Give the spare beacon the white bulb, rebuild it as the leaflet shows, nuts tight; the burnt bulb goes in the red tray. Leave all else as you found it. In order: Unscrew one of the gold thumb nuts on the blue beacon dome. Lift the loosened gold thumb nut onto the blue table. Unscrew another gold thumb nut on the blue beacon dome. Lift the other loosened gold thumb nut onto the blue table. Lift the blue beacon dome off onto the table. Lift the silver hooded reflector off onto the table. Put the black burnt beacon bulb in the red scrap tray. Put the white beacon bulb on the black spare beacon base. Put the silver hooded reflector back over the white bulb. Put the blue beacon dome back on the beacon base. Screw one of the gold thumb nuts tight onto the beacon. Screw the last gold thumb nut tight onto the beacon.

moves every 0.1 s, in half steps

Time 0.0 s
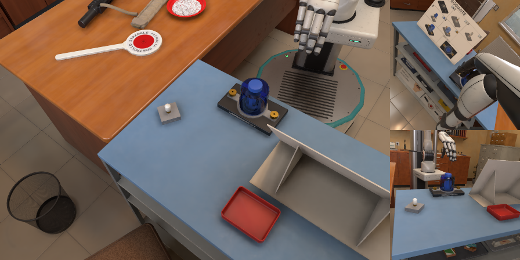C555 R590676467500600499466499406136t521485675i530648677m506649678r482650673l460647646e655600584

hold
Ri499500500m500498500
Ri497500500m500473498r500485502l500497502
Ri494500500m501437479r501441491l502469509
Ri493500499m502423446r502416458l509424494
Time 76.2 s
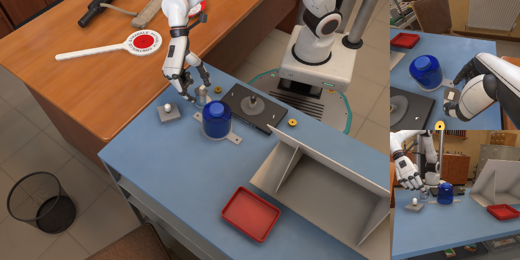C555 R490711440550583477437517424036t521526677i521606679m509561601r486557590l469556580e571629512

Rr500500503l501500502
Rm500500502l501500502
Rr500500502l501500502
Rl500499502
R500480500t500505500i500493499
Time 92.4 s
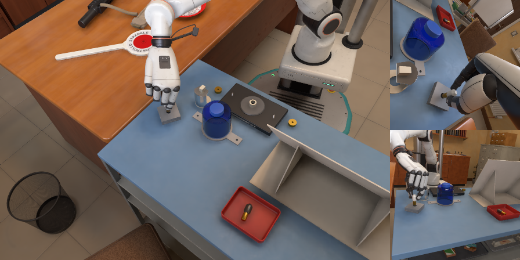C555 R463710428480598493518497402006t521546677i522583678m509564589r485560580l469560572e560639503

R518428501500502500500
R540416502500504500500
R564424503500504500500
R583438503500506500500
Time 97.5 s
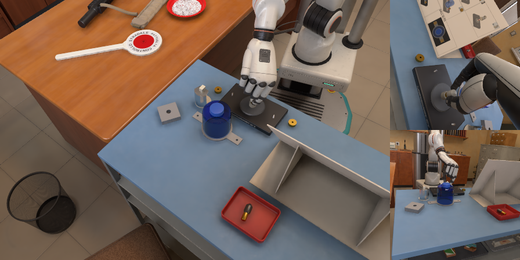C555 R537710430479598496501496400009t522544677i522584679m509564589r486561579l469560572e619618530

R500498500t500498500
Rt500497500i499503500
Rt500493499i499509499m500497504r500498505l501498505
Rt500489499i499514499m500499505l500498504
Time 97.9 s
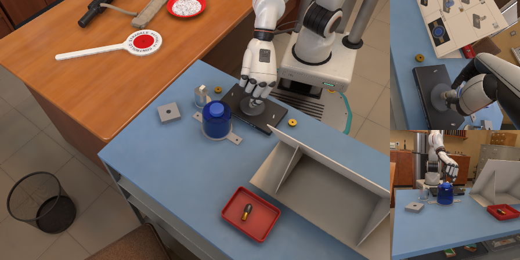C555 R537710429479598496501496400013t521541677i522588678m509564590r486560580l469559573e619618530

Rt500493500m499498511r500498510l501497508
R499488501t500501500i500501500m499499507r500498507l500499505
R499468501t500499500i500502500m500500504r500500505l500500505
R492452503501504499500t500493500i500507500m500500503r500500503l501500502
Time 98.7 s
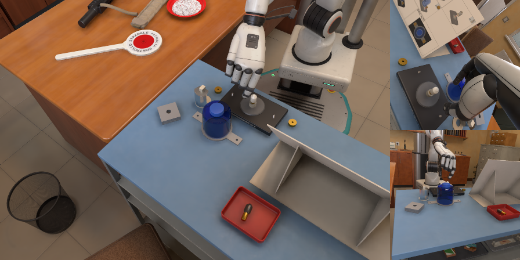C555 R528696432487599500485498401035t521527676i522605678m509561603r486557593l469557583e617618528

R437488511505528489500
R429492512504532487500l501499501
R420496517504532487500
R417500517505532486500
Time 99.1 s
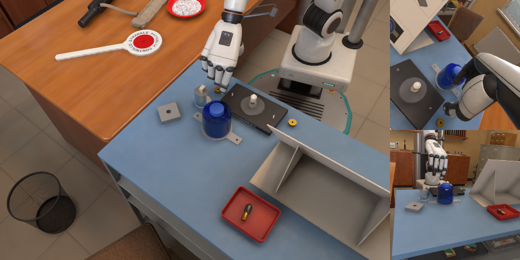C555 R512694435499600506462505408035t522527677i522606678m509561606r486557594l470555585e607618521

R422504517505532486500
R431506514505530489500
R438508512503528491500
R446516512504524493500
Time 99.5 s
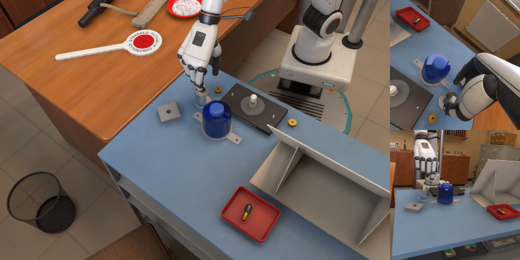C555 R499696438510599507445512417035t522527677i522606678m509561606r486557594l470555585e595620515

R452530512503518494500
R463532509501512496500
R482516505
R497500500500502503500
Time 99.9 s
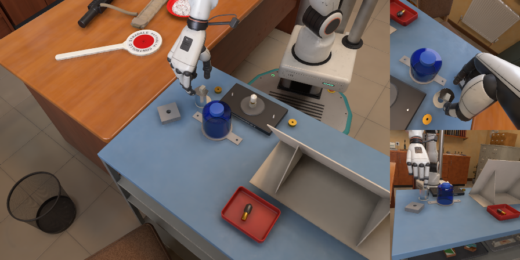C555 R491701440516599507438516423035t522527677i522606678m509561606r486557594l470555585e588622512

hold
hold
R503524500t500505500i500496500
R503546500501498501500
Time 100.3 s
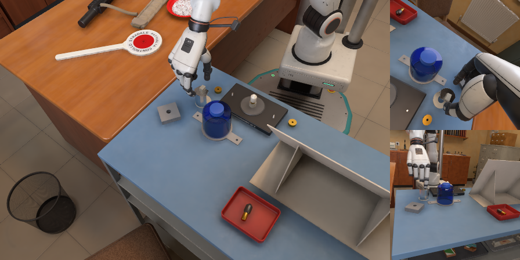C555 R491705440515599508437515424032t522529677i522604678m509561606r486557594l470555585e588622512

R503548500t500505500i500496500
R503534500t500504500i500496500
R501516501t500504500i500496500
R501504501i500496500
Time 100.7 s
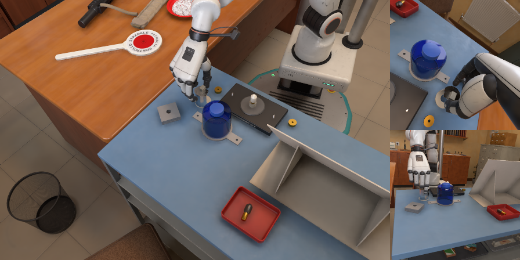C555 R491711439514599508438515423025t522535677i522600678m509561606r486557594l470555585e587622511

Rt500504500i500496500
Ri499496500
Rt499504500i499496500
Rt499499500i499495500
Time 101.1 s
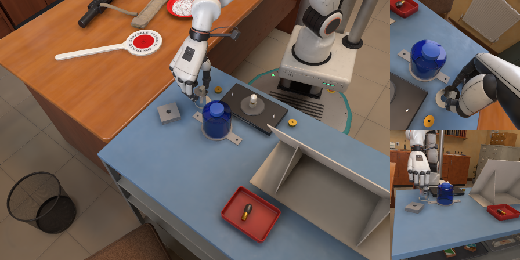C555 R491711439514599508438515423021t521537677i521597678m509561606r486557594l470555585e587622511

Rt500502499i500497499m500500499
Rt501506498i501494498m500500496r500501497l500501497
R501496501t501511498i501492498m500499495r500500496l501500496
R501486501m500500495r500500496l501501496
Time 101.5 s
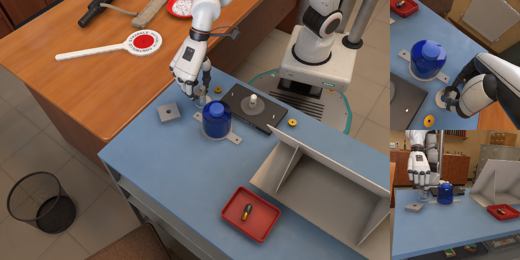C555 R491711439514599508438515423019t522538676i521596678m509561601r486557591l470556581e587622511

R503472500m500500495r500500496l501501496
R506446500i501491498m500500495r500500496
R511422497m500500496r500501496l500501497
R525410494i501490498m500500496r500501496l500501497
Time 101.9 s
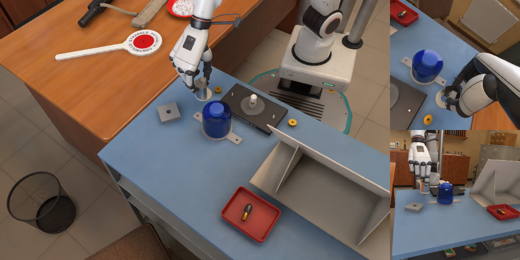C555 R493698439514599508438515423019t522539676i521596678m509561596r486557586l470557577e590621512

R542416491m500500496r500501496l500501497
R562430485m500500496r500501496l500501497
R579450479
R590470476m500502498r499501497l500501497
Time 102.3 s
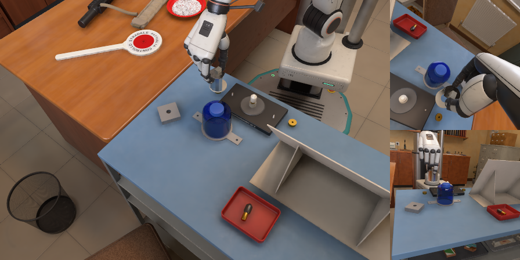C555 R508684435513599508437514423019t522539676i521595678m509561591r486558582l469559574e599619516

R593488476
R596498476m500502498r499502498
R594502477
R582508479499498499500
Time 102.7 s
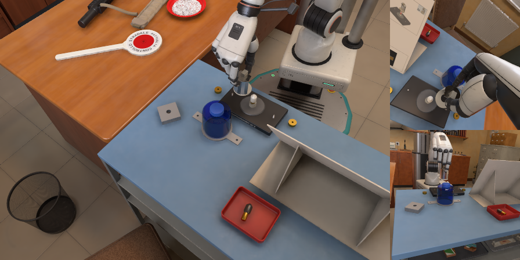C555 R528684429513599508438514423020t522539676i521595678m509564589r486560579l469559572e610618523

R569516481
R541516490
R513512498
hold
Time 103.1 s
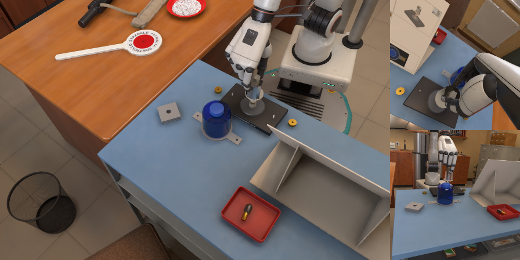C555 R535687427513599507438514423020t522539676i521595678m509564589r485560579l469559572e614618526

hold
hold
R501510501501498499500
R503522503500498497500
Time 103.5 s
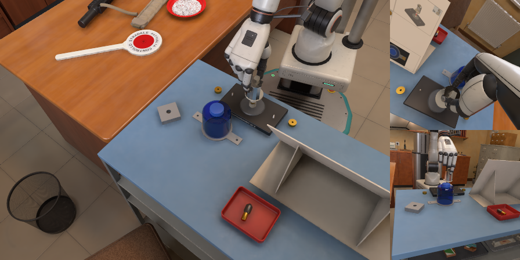C555 R535688427514599508439515422020t522539676i521595678m509564589r485560579l469559572e614618526

R501530504
R500530503
R500530500
R501530501
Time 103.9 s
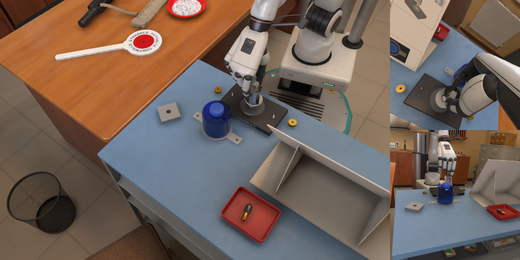C555 R535696428515599508439515422020t522539676i521595678m509564589r485560579l469559572e613618525

R501518501
hold
hold
R499504501
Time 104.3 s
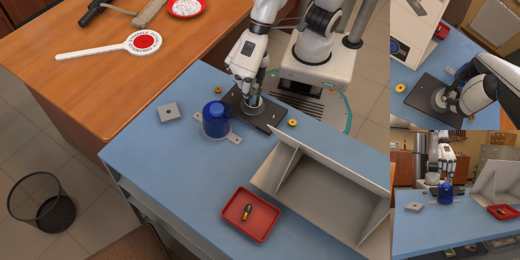C555 R535698428515599508439515422020t522539676i521595678m509564589r485560579l469559572e613618525

R499508501
R499508501
R500506500
R501506501
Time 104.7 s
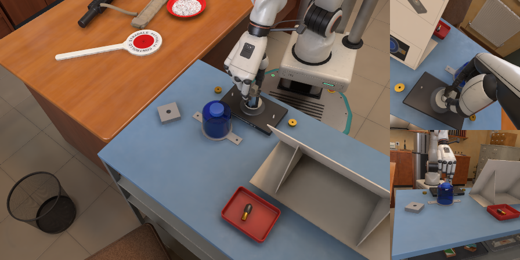C555 R535699428515599508439515422020t522539676i521595678m509564589r485560579l469559572e613618525

R501506501
hold
hold
Rt499509498i502491498r500501500
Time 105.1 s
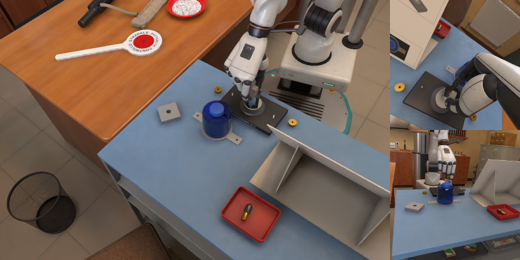C555 R535700428515599508439515422020t522539676i521595678m509564589r486560579l469559572e613618525

hold
hold
R500506500
R501514501
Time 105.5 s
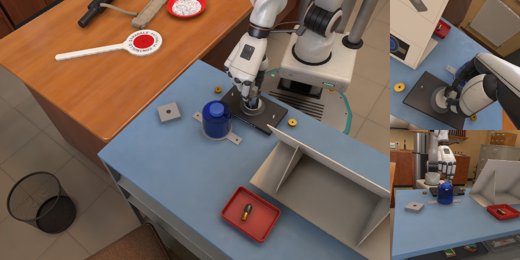C555 R535701428515599508439515422020t520539676i522596678m509564589r486561580l469559572e613618525

R500516503
R499510501
hold
hold
Rt501507499i500493499
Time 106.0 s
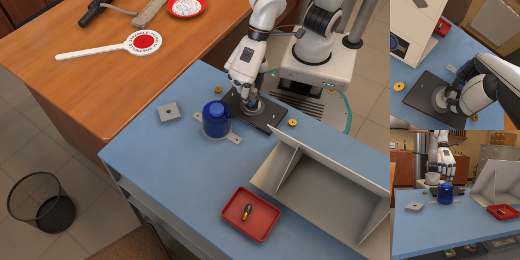C555 R535703428515599508439515422020t520539676i522595678m509564589r486561580l469559572e612618524

R501498501t500502500i500498500
Rt500499500i500501500
R500496500t500499500i501501500
Rt500498500i500502500
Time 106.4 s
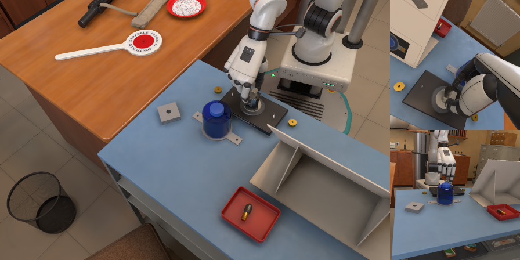C555 R535703428515599507439515422022t520537677i522597678m509564589r486561580l469559572e612618524

Rt500498500i500502500
Rt500494500i500505500m500499503r500499502l500499502
Rt501491500i500507500m500499508r500496505
Ri500506500m500497510r500497509l501497507
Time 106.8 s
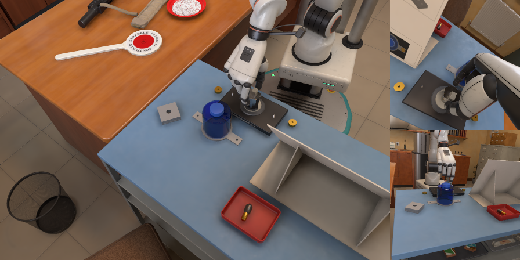C555 R535703428515599508439515422032t521530677i522603678m509562594r486558583l468558574e612618524

R501484501m500499510r500500506l501498504
R501454501m499500508r500500504l501498508
R491436497499500499500r500500503
R473442490491502494500m500500503l501499505
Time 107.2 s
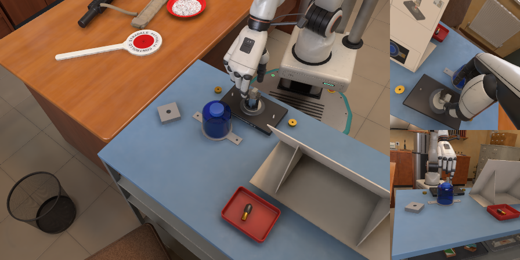C555 R534693427516599506439514422035t521527677i522606678m509562604r486557590l469556582e613618525

R460464486484504487500m500500502r500500503
R457480486477504483500r500500503l501500502
R453492485473504482500r500500503
R446496481473506482500
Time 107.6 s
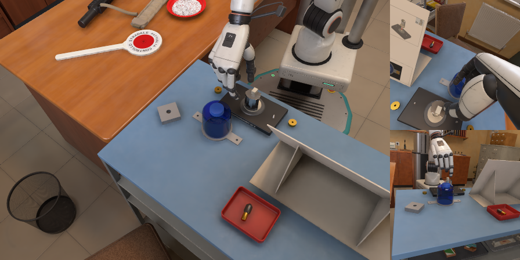C555 R526689423526596491439509422035t521527677i522606678m509562605r486557593l470555585e607618521

R437500478470508482500
R437504478469508481500
R440506481469508481500
R449506484470508482500
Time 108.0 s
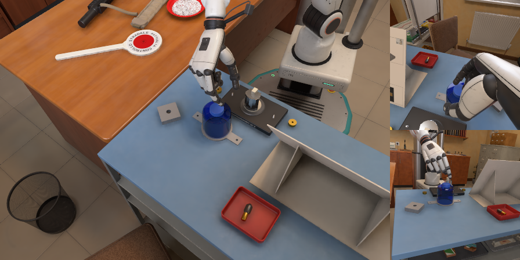C555 R512689417540586468435501424035t521527677i522606678m509562605r486557594l470555585e595620515

R455508484474506486500
R456514482483504492500
R466514484491504494500
hold
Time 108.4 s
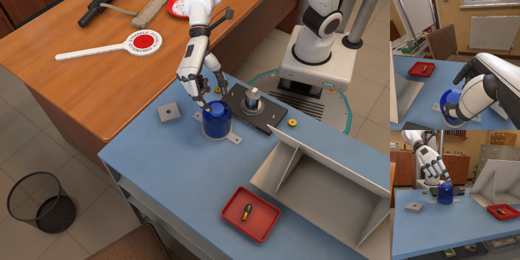C555 R504691412545579458434498425035t521527677i522606678m509562605r486557594l470555585e585623511

R499500499
hold
hold
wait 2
R503498503
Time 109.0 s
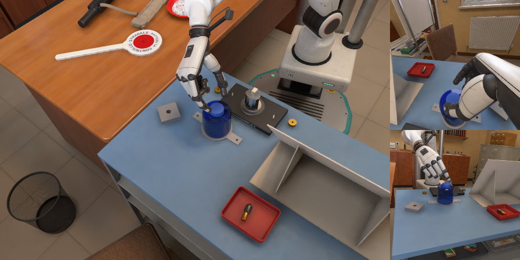C555 R504691412544579458433497426035t521527677i522606678m509562605r486557594l470555585e585623511

hold
hold
R503498500
hold
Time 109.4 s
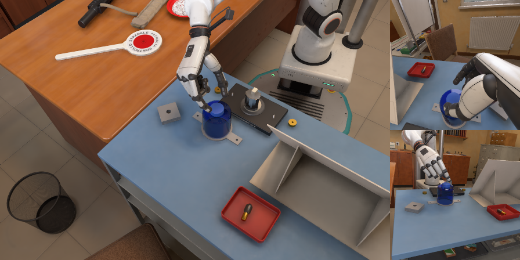C555 R504691412544579458433497426035t521527677i522606678m509562605r486557594l470555585e585623511

R501500501
R501516501
R501536501t500503500i499497500
R503540500t500505500i499494500
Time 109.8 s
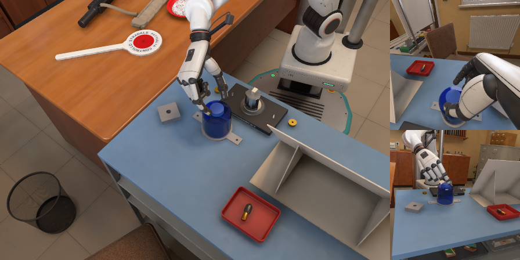C555 R504696412544579458433497425034t521528677i521605678m509562605r486557594l470555585e584623511

R501532501t500505500
R501516501t500505500i500494500
R501504501t500504500i500493500
Rt500504500i500493500
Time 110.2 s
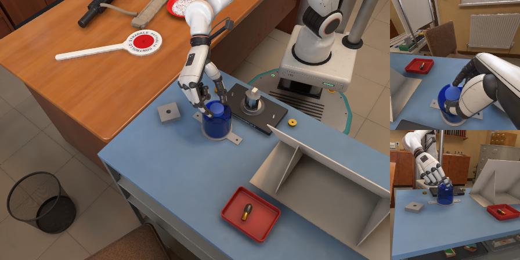C555 R504700412544579458433497426025t522534677i521598679m509562605r486557594l470555585e583624511

Rt500504500i500493500
Rt499500500i500497499
Rt500506499i501491498m500500499r500500499l500500499
Rt501513497i502485496m500500496r500500496l500500496
Rt501519496i503481495m500499495l501500496
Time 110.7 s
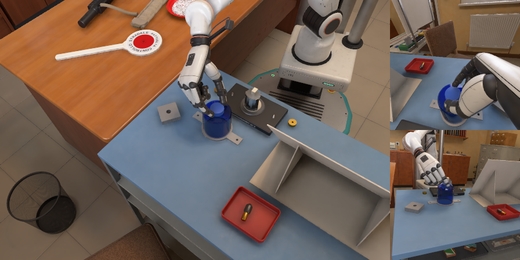C555 R504700412544579458433497426022t522535677i522595678m509562603r486557591l470555583e583624511

Rm500500495r500500496l501501496
R501488501i502481495m500500495r500500496l501501496
R501474501m500500496r500500496
R501448501m500500496r500501496l501501497
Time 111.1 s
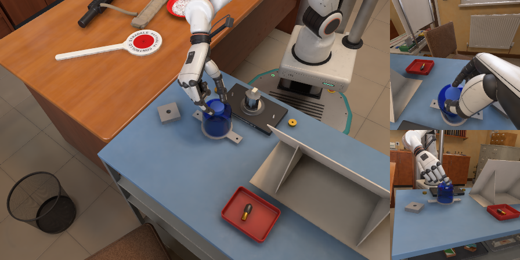C555 R504696412544579458433497426022t522535677i521595678m509561597r486557586l470556578e584624511

R503424503499498501500t501516496i502484496m500500496r500501496l500501497
R510410507t501518496i502482496m500500496r500501496l500501497
R517408511i503481495m500500496r499501496l500501497
R529414517m500501496l500501497
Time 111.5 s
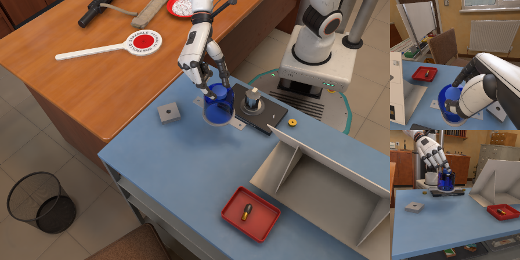C555 R507678414544579457434496425022t521535677i521595678m509562592r486559582l470558574e589622513

R541420523i503481495r499502498l500501498
R556438532500498500500
R567460540t502518496m500502499r500502499l500501499
R574480544
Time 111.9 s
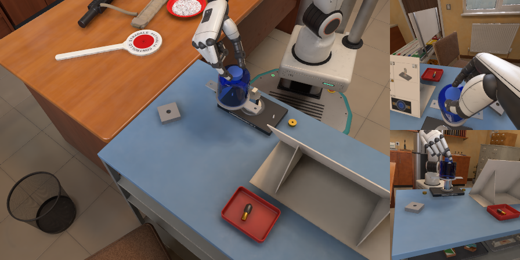C555 R520666421543579457434496425023t521535677i521595678m509564589r486560580l469559572e601618519

R578494546501498499500
R578506546
R573518543501496499500
R544552529
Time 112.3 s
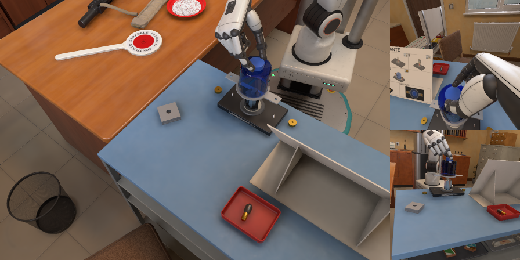C555 R536669430543579457434495425023t522535677i521595678m509564589r486561580l469560572e619618527

R516588510
R500590500
R500570500
R501538501
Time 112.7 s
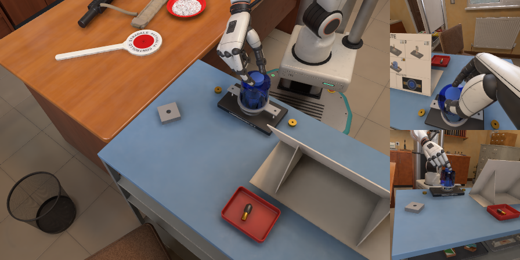C555 R536687431545579458435497424023t522535677i521595678m509564589r486561580l469560572e617618527

hold
hold
hold
R499506501
